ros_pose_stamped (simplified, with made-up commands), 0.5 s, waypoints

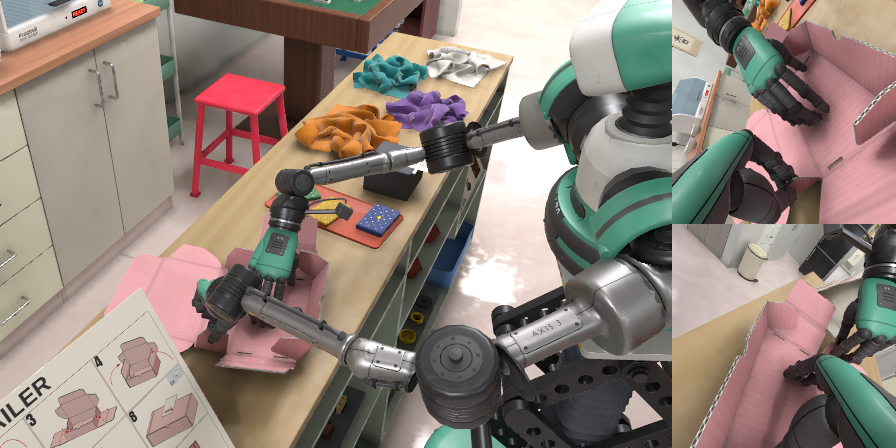R 558 -21 13, 2 3 -100, 18 98 3, 96, tips 15 -14 122, 21 103 125, 4 109 123, -13 107 122, -28 103 103. L 648 110 49, 36 4 -93, -8 100 1, 0, tips 15 -38 123, 24 -50 126, 7 -51 124, -10 -40 60, -21 -40 54. Base. Camera 410 885 873, 5 -80 -59, -99 -10 5
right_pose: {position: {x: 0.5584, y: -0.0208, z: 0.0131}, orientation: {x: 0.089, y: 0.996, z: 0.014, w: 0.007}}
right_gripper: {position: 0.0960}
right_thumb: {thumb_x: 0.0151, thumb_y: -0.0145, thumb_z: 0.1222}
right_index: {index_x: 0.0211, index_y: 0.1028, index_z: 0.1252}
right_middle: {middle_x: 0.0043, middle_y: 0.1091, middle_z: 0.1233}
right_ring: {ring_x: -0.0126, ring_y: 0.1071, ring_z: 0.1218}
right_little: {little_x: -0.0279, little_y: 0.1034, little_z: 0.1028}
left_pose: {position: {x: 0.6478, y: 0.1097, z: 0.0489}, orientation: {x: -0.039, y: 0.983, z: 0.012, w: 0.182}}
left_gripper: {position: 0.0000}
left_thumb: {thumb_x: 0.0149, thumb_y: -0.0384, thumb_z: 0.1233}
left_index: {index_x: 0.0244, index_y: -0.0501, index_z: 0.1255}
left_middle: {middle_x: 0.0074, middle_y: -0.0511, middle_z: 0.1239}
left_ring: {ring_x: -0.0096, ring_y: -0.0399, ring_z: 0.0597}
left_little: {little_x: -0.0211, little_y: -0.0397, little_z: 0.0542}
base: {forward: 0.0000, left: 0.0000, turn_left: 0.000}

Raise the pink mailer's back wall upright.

right_pose: {position: {x: 0.5564, y: -0.0240, z: -0.0084}, orientation: {x: 0.088, y: 0.996, z: 0.004, w: -0.003}}
right_gripper: {position: 0.0912}
right_thumb: {thumb_x: 0.0154, thumb_y: -0.0088, thumb_z: 0.1240}
right_index: {index_x: 0.0214, index_y: 0.1032, index_z: 0.1253}
right_middle: {middle_x: 0.0037, middle_y: 0.1054, middle_z: 0.1251}
right_ring: {ring_x: -0.0126, ring_y: 0.1075, ring_z: 0.1220}
right_little: {little_x: -0.0282, little_y: 0.1045, little_z: 0.1015}
left_pose: {position: {x: 0.6238, y: 0.1093, z: 0.0499}, orientation: {x: -0.036, y: 0.962, z: 0.014, w: 0.272}}
left_thumb: {thumb_x: 0.0193, thumb_y: -0.0680, thumb_z: 0.1081}
left_index: {index_x: 0.0181, index_y: -0.0322, index_z: 0.1167}
left_middle: {middle_x: 0.0046, middle_y: -0.0377, middle_z: 0.1160}
left_ring: {ring_x: -0.0106, ring_y: -0.0417, ring_z: 0.0565}
left_little: {little_x: -0.0211, little_y: -0.0407, little_z: 0.0522}
base: {forward: -0.0001, left: 0.0000, turn_left: 0.000}
